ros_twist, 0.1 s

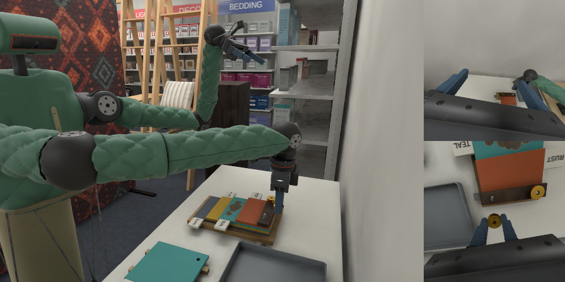R 823 360 113, -1 0 -100, -36 93 0, 29. L 565 624 513, 88 4 -47, 9 -99 9, 110. Camera 1125 -296 530, -61 73 -30, 77 64 -1

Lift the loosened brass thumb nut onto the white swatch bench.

right_twist: {linear: {x: 0.141, y: 0.035, z: -0.031}, angular: {x: -0.01, y: -0.01, z: -1.50}}
right_gripper: {position: 0.001}
left_twist: {linear: {x: 0.000, y: 0.001, z: 0.000}, angular: {x: 0.00, y: 0.00, z: 0.00}}
left_gripper: {position: 0.110}
